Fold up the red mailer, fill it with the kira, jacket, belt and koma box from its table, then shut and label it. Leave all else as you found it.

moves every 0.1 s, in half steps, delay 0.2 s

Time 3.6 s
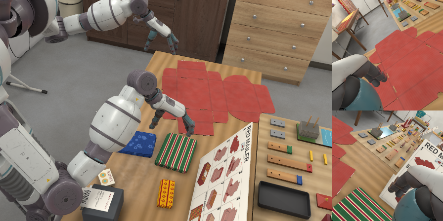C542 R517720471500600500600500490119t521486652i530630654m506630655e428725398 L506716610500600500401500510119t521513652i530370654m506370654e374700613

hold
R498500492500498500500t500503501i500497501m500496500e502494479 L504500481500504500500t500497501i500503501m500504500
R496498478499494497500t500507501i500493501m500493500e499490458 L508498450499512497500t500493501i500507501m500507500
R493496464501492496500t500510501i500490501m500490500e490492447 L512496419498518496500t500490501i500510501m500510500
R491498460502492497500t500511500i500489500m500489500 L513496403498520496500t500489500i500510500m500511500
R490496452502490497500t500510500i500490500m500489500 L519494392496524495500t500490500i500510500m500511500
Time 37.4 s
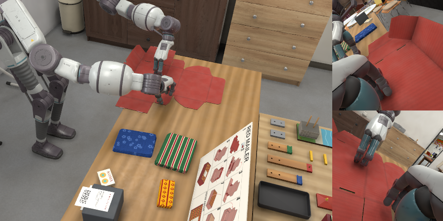C542 R514752559514597521552475582046t519523654i530589655m506590654e388692533 L508755619500600500522500598036t522467652i530412654m506411654e433705714

Rt504507499
R508512506
R507510507t505508499
R507506507
R507498507t505509499
R507490507t506510499
R509482508t506511499
R508478510t506512499
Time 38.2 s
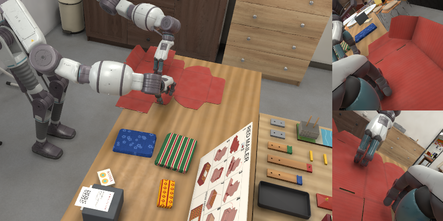C542 R514752559514597521552475582047t520522653i530589655m506590654e388692533 L508755619500600500522500598036t522468652i530413654m506411654e433705714

R509474516t506513499
R509472518t506514499
R512472525t506514498
R513472531t507515498
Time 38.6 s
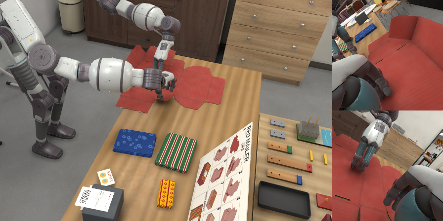C542 R514745560514597521552475582047t520522654i530589655m506590654e387691532 L508755619500600500522500598036t522468652i530413654m506411654e433705714

R514474536t506515498
R514480539
R514486539t506514498
R513500531
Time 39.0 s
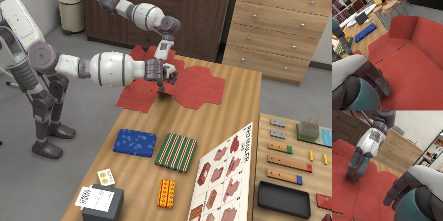C542 R516737564514597521552475582043t521526653i530589655m506590654e388689531 L508755619501600500522500598036t522468652i530413654m506411654e433705714

R510510517t505508498
Rt503502499
Rt502496501
Rt501493502
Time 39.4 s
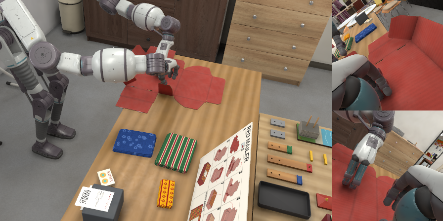C542 R517734569514597521552475582030t525539651i530589655m506590654e389688531 L508755619501600499522500598035t522467652i530412654m506411654e433705714

Rt500490503
Rt500490503
Rt500490502
R504518498503502499500t501493501
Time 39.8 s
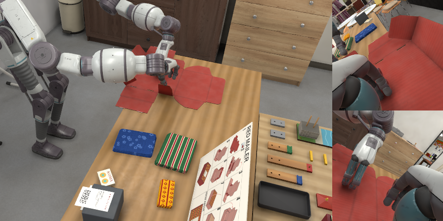C542 R517734568514597522552474582036t523533652i530589655m506590654e389688531 L508755619501600499522500598036t522467652i530412654m506411654e433705714

R500516486507504497500
R495516468515506493500e470516487
R490520447522508486500t502501500
R488534433527510482500t499502500
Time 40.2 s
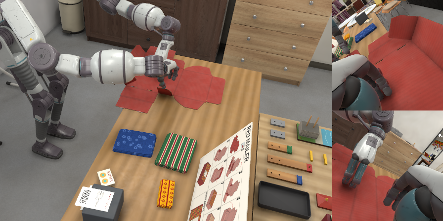C542 R516735567515596523553472580046t522523654i530589655m506590654e388689531 L508755619500600499522500598036t522467652i530412654m506411654e433705714

R490556437531514480500t498502500
R497572459530514482500
R503578492523512484500t499501500
R511562522516508487500
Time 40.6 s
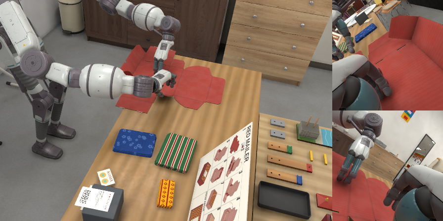C542 R514741556530587539554451569044t522525654i530589655m506590654e380696530 L508755619501600499522500598036t522467652i530412654m506411654e433705714

R514530546506504495500
R516492555497498501500
R518462556491492506500e510484490
R520454560490488508500e523474487
